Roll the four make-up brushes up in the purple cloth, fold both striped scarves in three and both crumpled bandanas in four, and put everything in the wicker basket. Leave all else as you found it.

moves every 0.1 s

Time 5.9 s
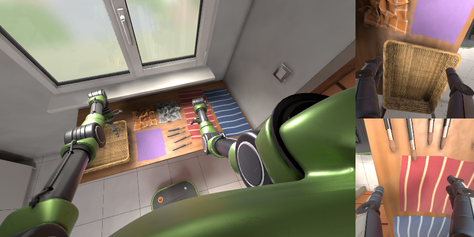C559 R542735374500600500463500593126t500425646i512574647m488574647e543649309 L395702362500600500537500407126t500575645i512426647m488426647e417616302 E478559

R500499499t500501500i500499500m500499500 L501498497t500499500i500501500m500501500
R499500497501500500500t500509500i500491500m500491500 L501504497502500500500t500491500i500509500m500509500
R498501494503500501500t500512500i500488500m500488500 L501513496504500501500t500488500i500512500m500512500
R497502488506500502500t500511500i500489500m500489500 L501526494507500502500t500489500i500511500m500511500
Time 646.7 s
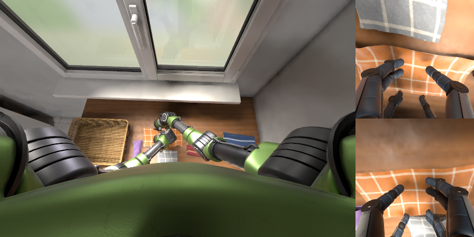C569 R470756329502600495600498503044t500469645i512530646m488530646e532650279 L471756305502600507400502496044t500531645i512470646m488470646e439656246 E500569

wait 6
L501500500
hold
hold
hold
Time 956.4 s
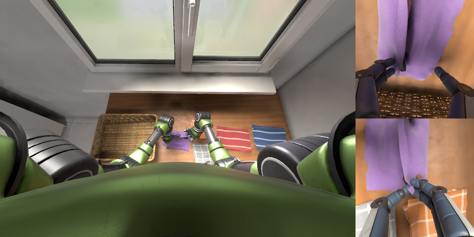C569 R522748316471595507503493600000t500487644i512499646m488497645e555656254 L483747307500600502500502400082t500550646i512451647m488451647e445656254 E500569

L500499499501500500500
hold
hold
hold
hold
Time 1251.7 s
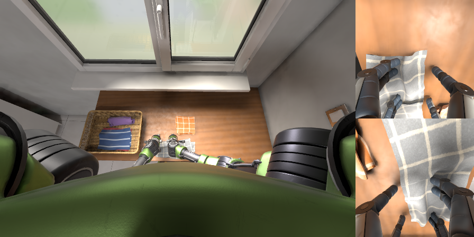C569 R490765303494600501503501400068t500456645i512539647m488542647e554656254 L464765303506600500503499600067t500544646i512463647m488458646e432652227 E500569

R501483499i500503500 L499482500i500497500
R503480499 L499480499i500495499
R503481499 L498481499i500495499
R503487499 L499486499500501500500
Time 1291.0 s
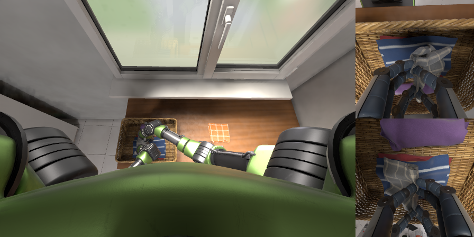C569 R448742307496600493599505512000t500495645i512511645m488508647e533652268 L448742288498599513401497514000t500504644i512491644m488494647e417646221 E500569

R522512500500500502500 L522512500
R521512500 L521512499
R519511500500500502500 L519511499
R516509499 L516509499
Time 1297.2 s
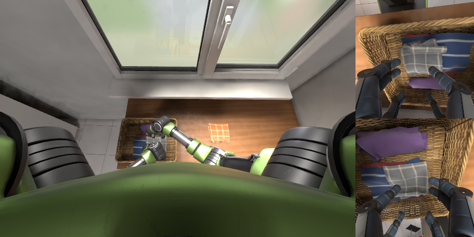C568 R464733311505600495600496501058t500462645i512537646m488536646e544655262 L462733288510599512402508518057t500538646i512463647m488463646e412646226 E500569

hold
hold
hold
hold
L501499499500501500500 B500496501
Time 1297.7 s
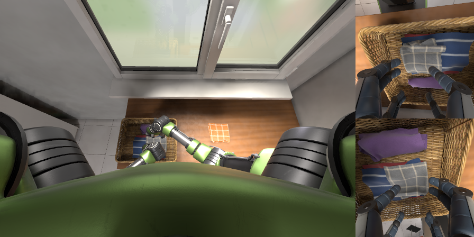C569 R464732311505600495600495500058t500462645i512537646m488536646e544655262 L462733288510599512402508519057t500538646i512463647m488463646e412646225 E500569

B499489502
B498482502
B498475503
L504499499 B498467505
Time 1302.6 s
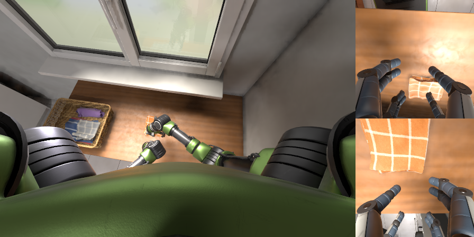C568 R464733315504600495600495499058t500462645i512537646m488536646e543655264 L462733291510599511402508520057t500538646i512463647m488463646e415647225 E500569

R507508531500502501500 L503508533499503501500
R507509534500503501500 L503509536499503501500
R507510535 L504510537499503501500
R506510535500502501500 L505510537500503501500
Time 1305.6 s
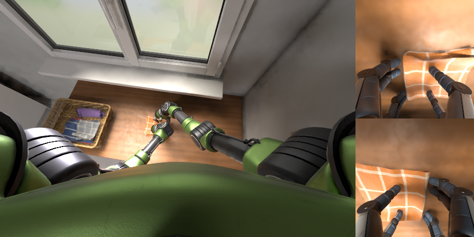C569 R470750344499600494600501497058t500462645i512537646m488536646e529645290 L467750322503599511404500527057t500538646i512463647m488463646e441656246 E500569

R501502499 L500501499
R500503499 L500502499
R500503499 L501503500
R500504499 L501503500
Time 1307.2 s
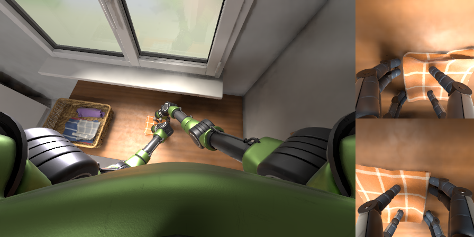C568 R470752345499600494600501497058t500462646i512537647m488536646e528644292 L467751323503599510404500527058t500538645i512463646m488463646e441656248 E500569

Rt500505500i500495500 Lt500495500i500505501m500505500
R501502499t500505500m500495500 Lt500495500m500505500
Rt500505500m500495500 Lt500495500i500505500m500505500
Rt500506500i500495500m500495500 Lt500495500i500505500m500505500
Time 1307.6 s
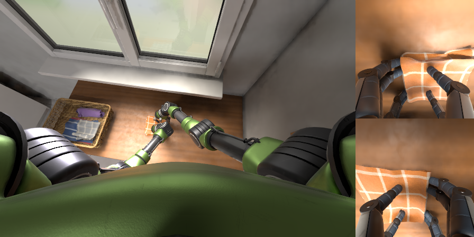C568 R470752345499600494600501497052t500465646i512537647m488532647e528644292 L467751323503599510404500527051t500534646i512464647m488468647e441656248 E500569

Ri500495500m500495500 Lt500495500m500505500
Rt500506500i500499500m500495500 L499502499t500495500i500500501m500505500
Rt500506500m500495500 Lt500495500m500505500
R502501498t500506500m500495500 Lt500495500m500505500
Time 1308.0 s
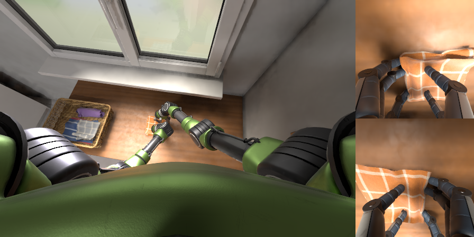C568 R470751345498600494600502497043t500471646i512536647m488526647e528644292 L467751323503599510404500527042t500528646i512464647m488474647e441656248 E500569

R502502498t500506500m500495500 Lt500495500m500505500
Rt500506500m500494500 Lt500495500m500505500
Rt500506500m500494500 Lt500495500m500505500
Rt500506499m500494499 Lt500495500m500505500
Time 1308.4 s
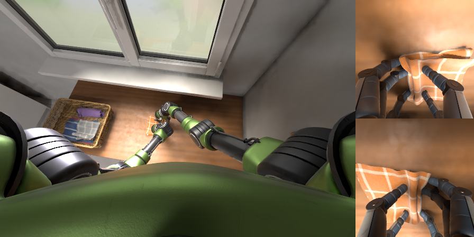C568 R470751345498600494600502497035t500476646i512536646m488521647e528644292 L467751323503599510404500527035t500523646i512464647m488479647e441656248 E500569

Rt500506499m500494499 L500503499t500495500m500505500
Rt500506500m500494500 Lt500495500m500505500
Rt500505500 Lt500495500i500501500m500505500
R501503498t500505500m500495500 L500502499t500495500m500505500
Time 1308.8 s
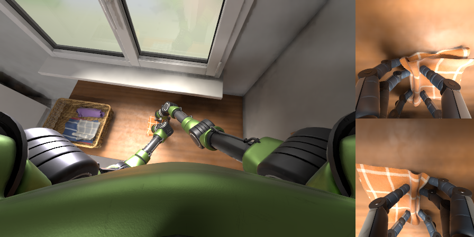C568 R470751345498600494600502497028t500481646i512536646m488516647e528644292 L467751323503599510404500527027t500519646i512464647m488484647e441656248 E500569

Rt500500499m500494499 Lt500494500m500506500
R502503498m500493499 Lt500494500m500506500
R502502498t500499500 L500503498t500499500m500506500
Rm500494499 Lm500508499
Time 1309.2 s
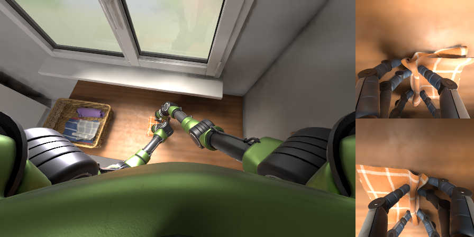C568 R470752345498600494600502497025t500481645i512535646m488511647e528644292 L467751323503599511404499527022t500515646i512465647m488488648e441656248 E500569

Rt500499500i500501500m500494499 Lm500509498
Rm500494499 L500503498m500510498
Rm500493499 Lt500491497i500506500m500510496
R501503498m500493499 Lt500483493i500512498m500515493
Rt500499500m500493499 Lt500477488i500518496m500520489
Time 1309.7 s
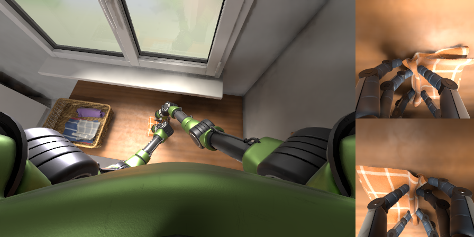C569 R470752345498600494600502497024t500480645i512535646m488508648e528644292 L467751323503599511404500527018t500514645i512466646m488490649e441656248 E500569

Ri500501501m500497499 L499502498t500480490m500520490
R501502499t500507498i500494500m500492496 Lt500483492i500510498
Rt500515495i500488499m500486493 L500503498m500521490
Rt500521491i500483497m500482490
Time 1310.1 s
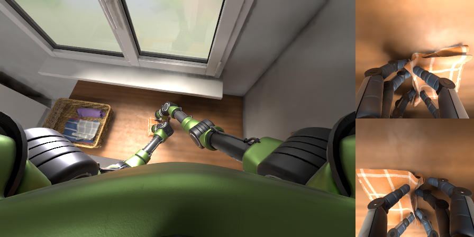C569 R470752345498600494600502497022t500482644i512535646m488506647e528644292 L467751323503599511404500527003t500505641i512479644m488491648e441656248 E500569

R500501499t500517493i500484497m500484492 Li500506499
Rt500514494i500489498m500483492 Lt500486494m500522490
R501501499m500482492
Rt500512495m500480491 Li500506498
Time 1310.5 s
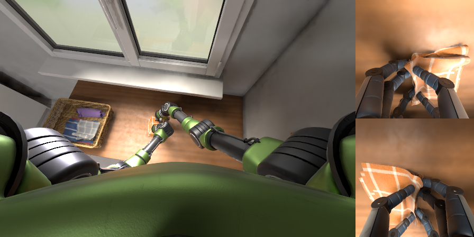C569 R470752344498600494600502497003t500492641i512519644m488505647e528644292 L467751323503599511404499527002t500504642i512479645m488490649e441656248 E500569

R501502500i500495499 Lt500486493i500507498m500523489
Lt500485493m500524489
Rt500512495m500479490
hold
Rt500513495i500495498
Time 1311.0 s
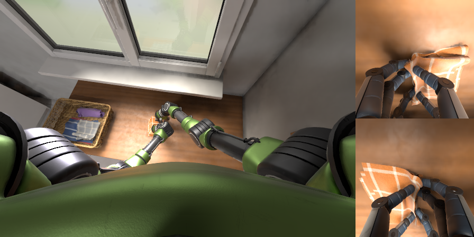C568 R470752345498600493600502497003t500492641i512519644m488505648e528643292 L467751323503599511404499527002t500504642i512480644m488490649e441656248 E500569

L499503497i500507498
hold
Ri500494499
R501502499i500494498
Lt500485492
Rt500513494 L500504497
hold
L500503497
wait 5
R502501500
hold
R501502500
hold
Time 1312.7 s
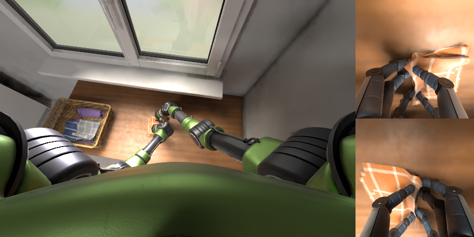C568 R470752345498600494600502497003t500492642i512519644m488505648e528644292 L467751323503599511404499527002t500504642i512480644m488490649e441656248 E500569

hold
hold
R501500499 L499502497
R501497499 L499499497499499499500
R501493499501500499500 L499495498
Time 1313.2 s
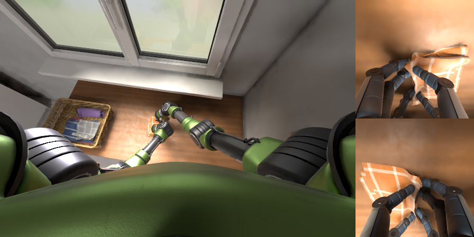C569 R470751344498600494600502497003t500492641i512518644m488505648e529644291 L467751323503599511404500527002t500504642i512480644m488490649e441656247 E500569

R500489499 L499491498499500498500m500525488
R499485499501501499500t500513494i500494498 L498487497499500498500i500507498
R498483498500501498500 L498485497499501497500
R498483497500502498500 L496485496500501497500
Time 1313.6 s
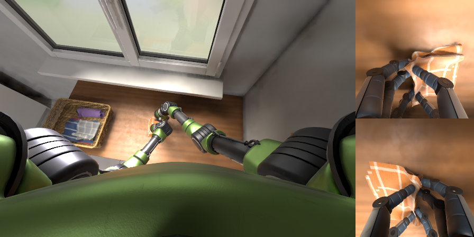C569 R470748344499600494600501497002t500493641i512518644m488505648e531647286 L467748322505599510404502527001t500503642i512481644m488491649e440656245 E500569

R496483497500502498500 L495485497500502496500
R496485497500502498500t500513494 L493485496500502496500
R495486497500502498500 L493486496
R495488497 L494488496500501497500
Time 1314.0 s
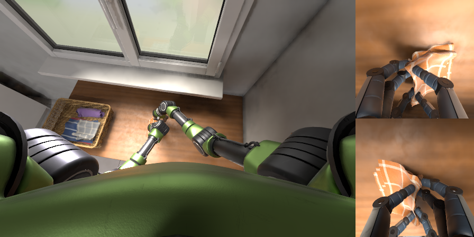C569 R468742343502600494600498495002t500493642i512518644m488505648e532648283 L465742322510599510405507529001t500503642i512481644m488491649e438655240 E500569

R496491497500501499500 L495491496
hold
Rm500478489
hold
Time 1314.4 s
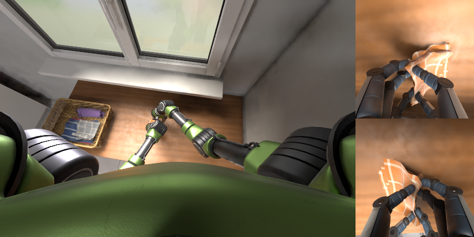C569 R467740342503600494600497494002t500493642i512518644m488505648e532648283 L463740321512599510405509529001t500503642i512481644m488491649e437655238 E500569

hold
R500497500t500514494i500493498 L500498499
R500490500e499490502 L500491499e500491500
R501481500e499481501 L500482499e500482500
R501473499e500474501 L501473499e500475500
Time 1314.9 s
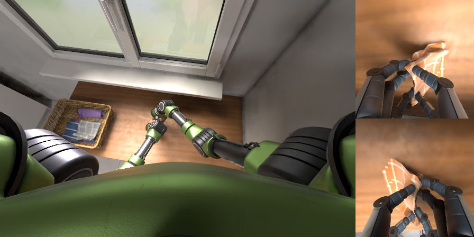C569 R467740342503600494600497494002t500493642i512518644m488505649e532650282 L463740321512599510405509529001t500503642i512481644m488491649e437656237 E500569

R501469499t500514493e500473500 L501469498e500473500
R501469499e500473500 L501469498e500473500
R501474499e499472502 L501474499e501473501
R501483500e498477503 L501483499e501479502
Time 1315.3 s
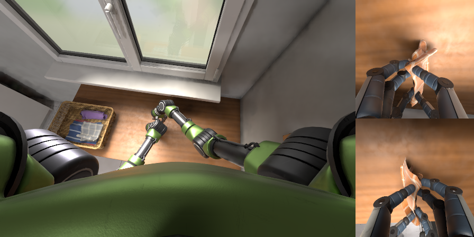C569 R467739342503600494600497494002t500493642i512518644m488505649e532649282 L463739321512599510405509529001t500503642i512481644m488491649e437655237 E500569

hold
hold
hold
hold
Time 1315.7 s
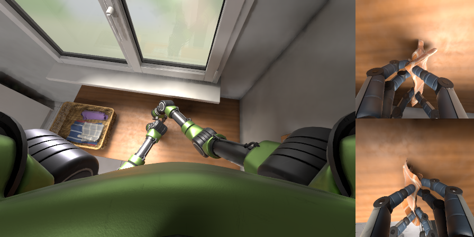C569 R467740342503600494600497494002t500493642i512518644m488505649e532648283 L463740321512599510405509529001t500503642i512481644m488491649e437655238 E500569

hold
R499496497500500499500 L499497497
R497493495 L497494495500500499500
R493489492500499499500 L494489492500499499500
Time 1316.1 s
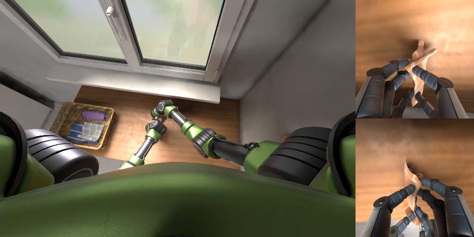C569 R467739342503600493600496494002t500493642i512518644m488505649e532648282 L463740321512599510405509529001t500503642i512481644m488491649e437655237 E500569

R491485490500498499500 L492485490
R489482487500498498500 L491482488500498499500
R488481485499498498500 L490481486500498498500t500490496i500502500m500521491
R488481485499498498500 L491480486500498498500t500495499i500497501m500516494
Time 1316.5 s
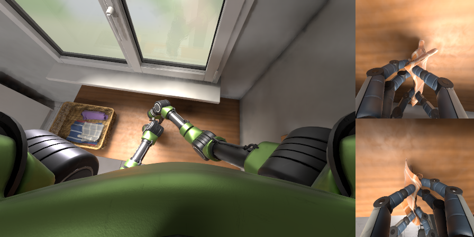C569 R463734338505600493600494496002t500493642i512518644m488505649e532649280 L460734317514599510404510528001t500504642i512481645m488491649e435653231 E500569

R488481484499498498500 L490481485500498498500
R488481484500498498500 L490481485500498499500t500494498i500500499m500517493
R488482483500498498500 L490482484500498499500
R488482483500498499500 L491482484500498499500i500502500
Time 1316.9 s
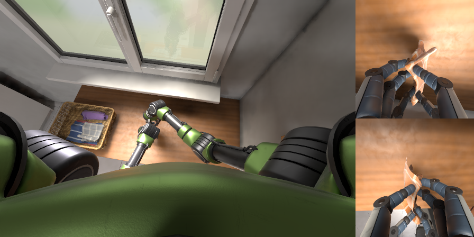C569 R458727332508599493600492499002t500493642i512519644m488505649e531650277 L456727312516598510404513525003t500504644i512478645m488491650e433651224 E500569

R488482483499497500500 L491482483500497500500i500501500
R489482483500497500500 L491482483
R489483482 L491483483501498500500
R489483481500498500500 L491483483501498500500
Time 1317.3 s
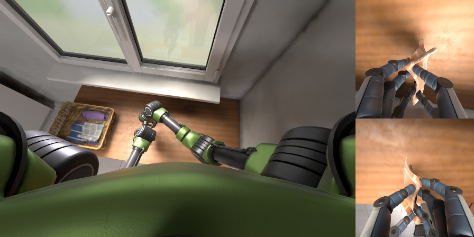C569 R455722328508599493600492502002t500493642i512519644m488505649e531650275 L453722307515598511403513523003t500504644i512478645m488491650e432648218 E500569

R489483481500498500500 L491483482501497500500
R489483481500498500500 L490483481
R489484481500498499500 L490483481500498500500
R489484480499498499500 L491484480500498500500
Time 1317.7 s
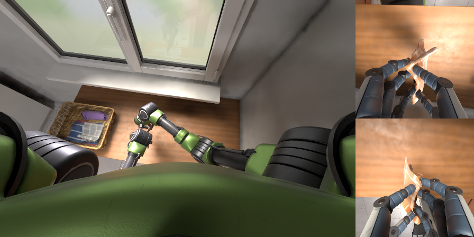C569 R450716321509599494600491504002t500493642i512519644m488505649e531651273 L449716300515598512403513520003t500504644i512478645m488491650e430645210 E500569

R489484480500497500500 L491484480500497500500
R489484480500497500500 L491485479
R489485480 L491485479500498501500
R489485480500498500500 L491485479500498501500
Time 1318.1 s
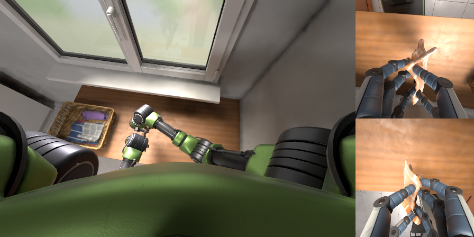C568 R446711314510599494599491507002t500493642i512519644m488505649e530651271 L445710294515598513402512517003t500504644i512478645m488491650e429640203 E500569

R491486481500498500500 L492486481500498500500
R493489484500498500500 L494489484500498500500
R495492488 L496492488
R497495493 L498495493
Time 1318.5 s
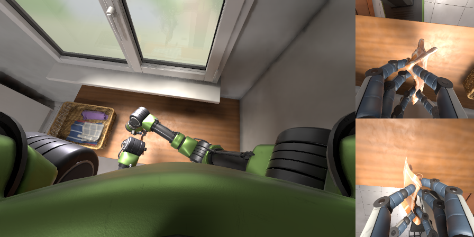C568 R443707309510599494599491509002t500493642i512519644m488505649e529651269 L443707289515598513402512515003t500504644i512478645m488491650e429636198 E500569

hold
hold
hold
hold
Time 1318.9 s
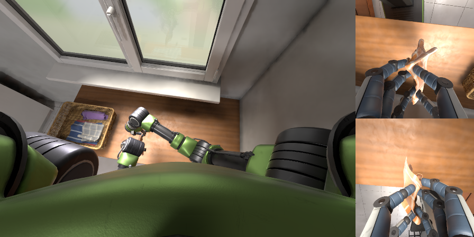C568 R443707309510599494599491509002t500493642i512519644m488505649e529651269 L443707288514598513402512515003t500504644i512478645m488491650e429636197 E500569

hold
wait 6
B500501500
B500505499
B501510499
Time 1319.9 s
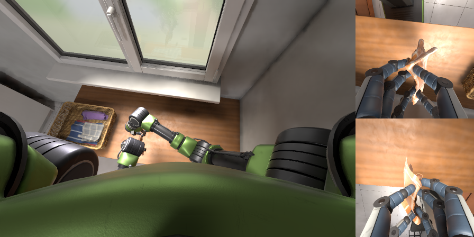C568 R443707309510599494599491509002t500493642i512519644m488505649e528651269 L442707288514598513402512515003t500504644i512478645m488491650e428636197 E500569

B502515498
B502520498
B502525497
B503529496
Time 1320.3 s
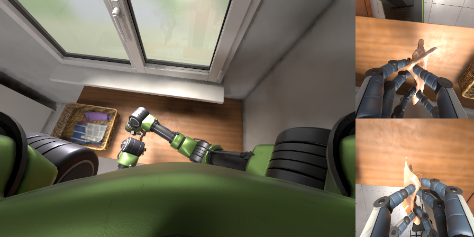C568 R443707309510599494599491509002t500493642i512519644m488505649e528651269 L442707288514598513402512515003t500504644i512478645m488491650e428636197 E500569

B503533496
L500500499 B503537496
B504541495
B504545494
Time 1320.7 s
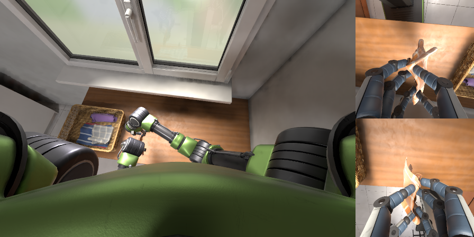C568 R443707309510599494599491509002t500493642i512519644m488505649e528651269 L442707288514598513402512515003t500504644i512478645m488491650e428636197 E500569

B504548494
B505551494
B506554494
B505557493
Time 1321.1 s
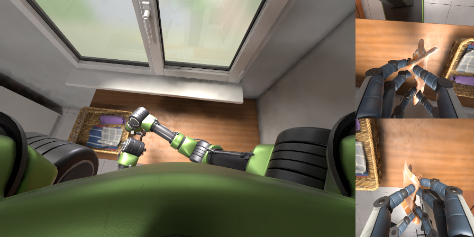C568 R443707309510599494599491509002t500493642i512519644m488505649e528651270 L442707288514598513402512515003t500504644i512478645m488491650e428636197 E500569

B505559493
B506561492
B506562492
B506563492
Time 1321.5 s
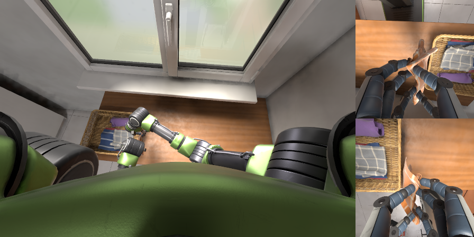C568 R443707309510599494599491509002t500493642i512519644m488505649e529651269 L443707288514598513402512515003t500504644i512478645m488491650e429636197 E500569

B506564493
B506564492
B506564492
B506563492
